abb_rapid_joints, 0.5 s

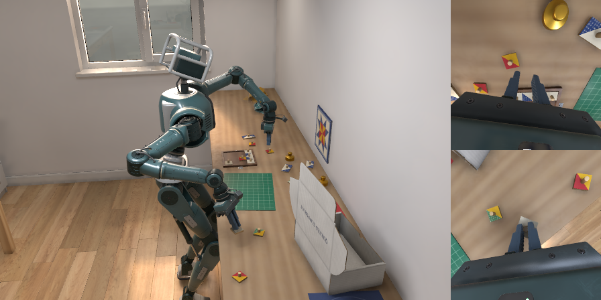R joints 96 133 -108 122 -110 59 23, 218 -580 88, 35 -21 -91, -49 -87 1, 10. L joints 106 36 -122 99 -80 66 43, 466 172 86, 0 -1 -100, -26 -97 1, 25. Torso joints 399. Base. Camera 126 -1837 1026, 4 90 -44, 100 -6 -3
T_ROB_R: MoveAbsJ [96.4,132.7,-107.5,121.9,-110.3,59.4,23.5], vmax, fine, tool0;
T_ROB_R: g_MoveTo 10.3;
T_ROB_L: MoveAbsJ [105.5,35.7,-122.2,99.5,-80.0,65.5,43.1], vmax, fine, tool0;
T_ROB_L: g_MoveTo 25.5;
Set_torso [399.4];
Set_base [0.0,0.0,0.0];

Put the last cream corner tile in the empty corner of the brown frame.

T_ROB_R: MoveAbsJ [96.4,132.8,-107.5,121.8,-110.2,59.3,23.2], vmax, fine, tool0;
T_ROB_R: g_MoveTo 0.3;
T_ROB_L: MoveAbsJ [105.7,35.8,-122.2,99.8,-80.1,65.5,43.3], vmax, fine, tool0;
Set_base [-6.7,0.9,2.8];
